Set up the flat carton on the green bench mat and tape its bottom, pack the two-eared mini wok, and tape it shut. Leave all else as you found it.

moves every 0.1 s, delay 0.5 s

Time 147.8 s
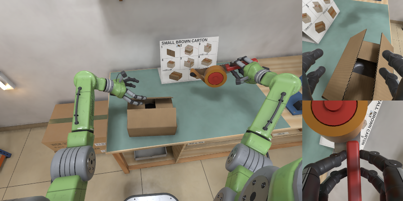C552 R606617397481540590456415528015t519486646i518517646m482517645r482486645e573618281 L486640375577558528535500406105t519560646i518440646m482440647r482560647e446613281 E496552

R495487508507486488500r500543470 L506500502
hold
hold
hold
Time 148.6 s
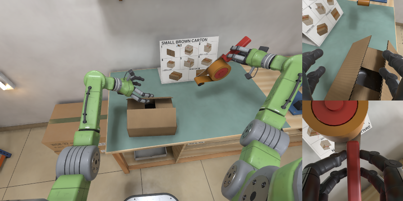C552 R601608407453535581420444478015t519486646i518517646m482517645r482486645e585607296 L493641379575557532539500408105t519560646i518440646m482440647r482560647e448614281 E496552

B494533480
B492545473
B491555467
B491561463
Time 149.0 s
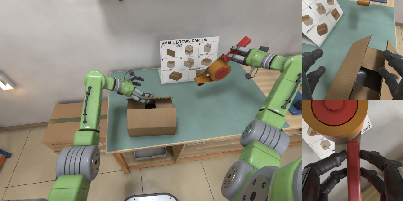C552 R601608407453535581420444478015t519486646i518517646m482517645r482486645e585608296 L493641379575557532539500408105t519560646i518440646m482440647r482560647e448614281 E496552

B490565461
B491564462
B491559464
B492552468
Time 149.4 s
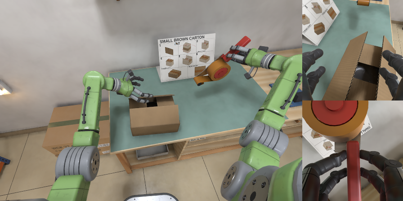C552 R600608406453535581420444478015t519486646i518517646m482517645r482486645e585608297 L492641378575557532539500408105t519560646i518440646m482440647r482560647e448614281 E496552

B493542474
R502499498 B495530482
B497515490
hold
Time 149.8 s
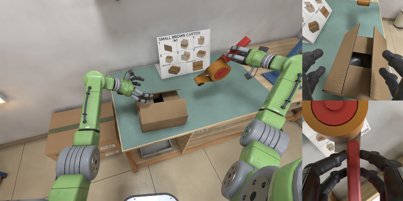C552 R601607407453535581420444478015t519486646i518517646m482517645r482486645e588608298 L493641379576557532539500408105t519560646i518440646m482440647r482560647e451614282 E496552

hold
hold
hold
hold
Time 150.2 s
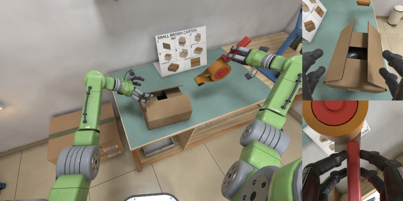C552 R602607407454535581420444478015t519486646i518517646m482517645r482486645e588608297 L494641379576557532539500408105t519560646i518440646m482440647r482560647e451614282 E496552

hold
hold
hold
hold
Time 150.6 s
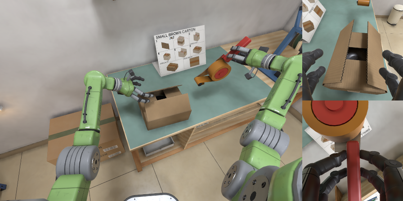C552 R601608407453535581420444478015t519486646i518517646m482517645r482486645e584608296 L493641379575557532539500408105t519560646i518440646m482440647r482560647e447614281 E496552

hold
R503516499499499504500 L509510499500499500500t500497500i500504500m500503500r500496500
R506533500498499508500 L519521500t500491500i500510500m500508500r500491500
R508545501497499509500 L524528500500499500500t500489500i500512500m500511500r500488500
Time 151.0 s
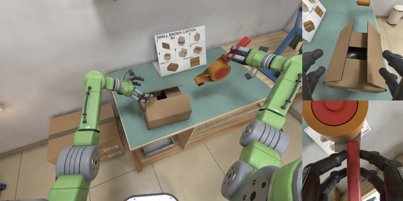C552 R601607407453535581420444478015t519486646i518517646m482517645r482486645e586608296 L493641379576557532539500408105t519560646i518440646m482440647r482560647e449614282 E496552

R508542501498499508500 L523527501500498500500t500497501i500506501m500506501r500494501
R504540499498499507500 L515525500t500486501i500523500m500523500r500477500
R500536498498500505500 L507522499t500502500i500502500m500503500r500498500
R496535497499500503500 L502521498t500501499m500496499r500502499
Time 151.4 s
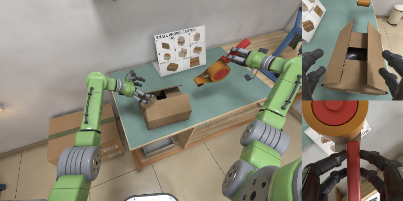C552 R602612407452534581422441478015t519486646i518517646m482517645r482486645e586608296 L496644379575557532540500408101t519559646i518442646m482441647r482558647e449614282 E496552

R495534497499501503500 L501522498t500504499i500499499m500499499r500500499
R495533497499501503500 L501522499t500499500i500496500m500497500r500504500
R494532497 L501522499i500497500r500503500
R491528497499500502500 L500520499m500498500
